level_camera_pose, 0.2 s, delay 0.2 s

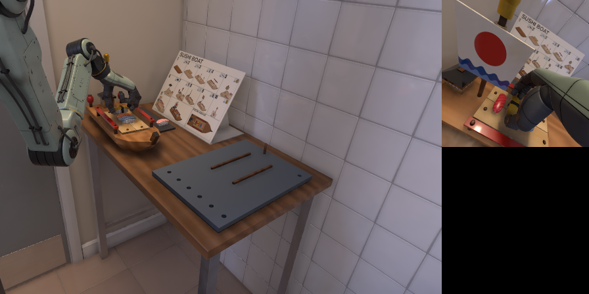R -340 435 1092, -4 99 12, 79 -4 61, 53, tips 19 22 149, 31 93 150, 8 94 150, -13 50 74. Base. Camera 1372, 5 46 89, 100 -10 0
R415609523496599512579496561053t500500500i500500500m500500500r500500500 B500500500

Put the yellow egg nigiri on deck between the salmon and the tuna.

R415610523496599512579496561038t500504500i500498500m500498500
